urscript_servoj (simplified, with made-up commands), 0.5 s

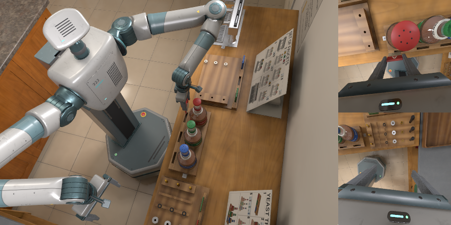R joints -10 122 12 124 118 -73 36, 428 -431 382, 0 0 -100, 0 -100 0, 128. L joints 91 43 -108 137 -102 78 -70, 413 178 156, 0 1 -100, 26 -97 -1, 56. Torso joints 743. Base. Camera 819 -334 1345, -34 31 -89, 84 52 -14
right: servoj([-0.1723, 2.1365, 0.2104, 2.1569, 2.0520, -1.2794, 0.6238])
right: rq_move(0)
left: servoj([1.5881, 0.7442, -1.8830, 2.3849, -1.7880, 1.3619, -1.2149])
left: rq_move(143)
set_torso([0.743])
set_base([0.000, 0.000, 0.0000])

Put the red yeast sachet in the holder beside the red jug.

right: servoj([-0.1700, 2.1347, 0.2094, 2.1576, 2.0520, -1.2799, 0.6235])
left: servoj([1.5284, 0.6578, -1.8854, 2.3390, -1.8401, 1.3503, -1.1614])
left: rq_move(145)
